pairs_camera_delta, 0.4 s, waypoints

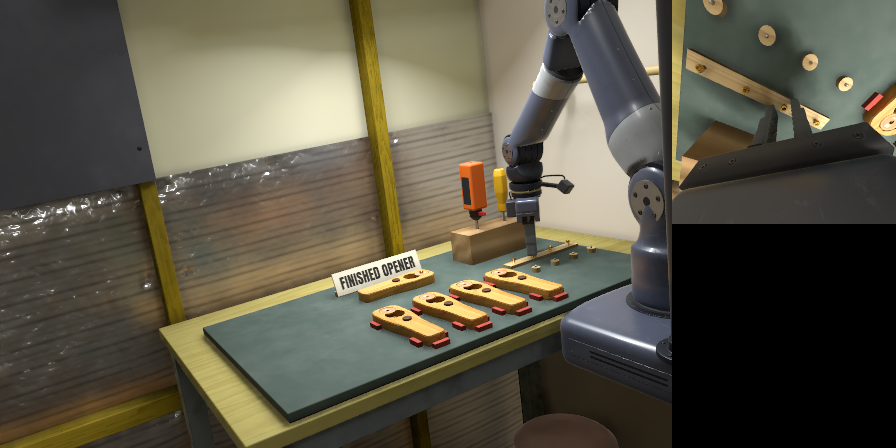R 435 54 1350, 16 97 20, -30 24 -92, 22. Base. Camera 437, -15 -97 -20

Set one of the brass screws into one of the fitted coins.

position x=+1 y=+1 z=+0 grip=-16
